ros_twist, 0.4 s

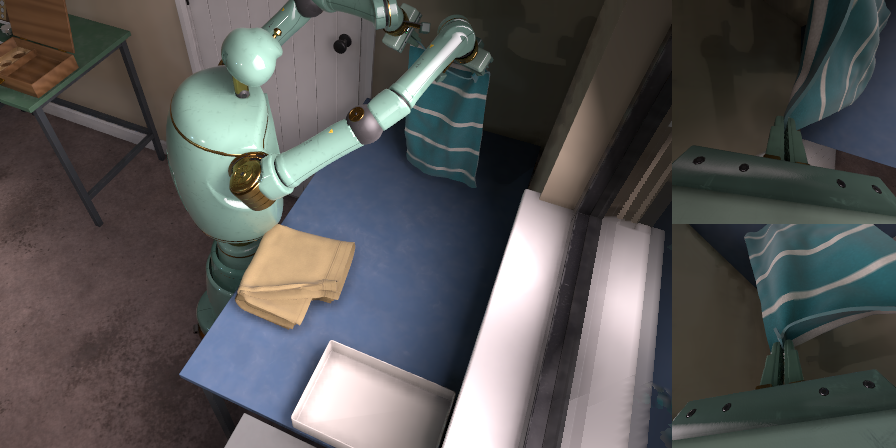R 696 -86 515, 55 36 -75, -55 84 0, 4. L 581 84 512, 60 39 -70, -59 -39 -71, 3. Base. Camera 80 -1181 1338, 13 62 -77, 98 -21 0

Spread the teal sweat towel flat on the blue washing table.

right_twist: {linear: {x: 0.000, y: 0.000, z: 0.000}, angular: {x: 0.00, y: 0.00, z: 0.00}}
right_gripper: {position: 0.000}
left_twist: {linear: {x: 0.000, y: 0.000, z: 0.000}, angular: {x: 0.00, y: 0.00, z: 0.00}}
left_gripper: {position: 0.000}
cmd_vel: {linear: {x: 0.053, y: 0.092}, angular: {z: 0.273}}
